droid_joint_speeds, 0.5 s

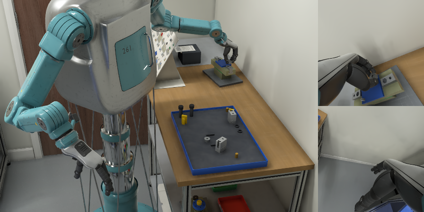R joints -22 29 46 124 53 -83 -15, 286 -482 1093, 0 0 -100, 100 0 0, 96, tips 15 -12 123, 21 106 124, 4 106 125. L joints -25 44 36 72 30 -48 36, 212 739 958, -1 0 -100, -42 -91 1, 15, tips 16 -33 123, 24 -63 125, 5 -63 124. Torso joints 514. Base. Camera 910 -1150 1888, -44 73 -52, 86 51 -1

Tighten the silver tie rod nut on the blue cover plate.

[0.00, 0.00, 0.00, 0.00, 0.00, 0.00, 0.00, 0.00, 0.000, 0.000, 0.000, 0.000, 0.000, 0.000, 0.000, 0.000, 0.000, -0.01, 0.25, -0.08, -0.60, 1.78, 0.17, -2.43, 0.99, -0.007, 0.024, 0.014, 0.002, -0.014, 0.006, 0.000, -0.010, 0.006, 0.000, 0.000, 0.000, 0.000]
